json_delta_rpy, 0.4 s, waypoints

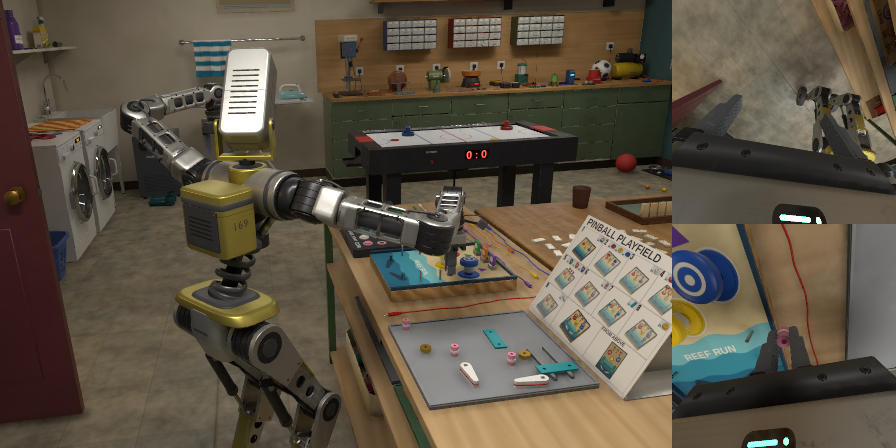R 419 -391 102, 1 0 -100, -65 -76 0, 16. L 294 448 359, 0 0 -100, 0 -100 0, 110. Base. Camera -912 -1145 748, 71 63 -32, 65 -76 -3

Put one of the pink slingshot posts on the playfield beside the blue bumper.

{"right": {"position": {"x": 34.0, "y": 49.9, "z": 7.9}, "rotation": {"roll": 0.0, "pitch": 0.4, "yaw": 0.0}, "grip": 0.09}, "base": {"forward": 0.0, "left": 0.0, "turn_left": -0.1}}
